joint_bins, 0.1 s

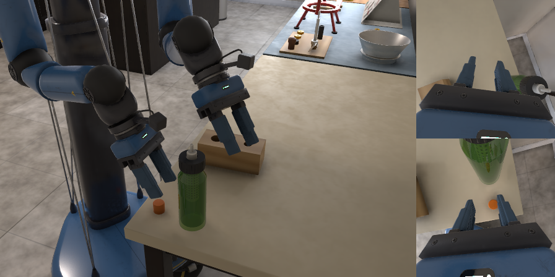R joints -11 4 103 10 -79 161, 541 -87 920, 42 25 -87, 51 -86 0, 46. L joints -25 17 98 -20 -81 -151, 626 44 1016, 64 8 -77, 12 -99 0, 40. Torso joints 753. Base. Camera 1102 -377 1427, -69 49 -54, 57 82 2

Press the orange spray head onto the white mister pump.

129 128 126 127 131 128 124 128 128 128 128 128 128 109 128 128 128 128
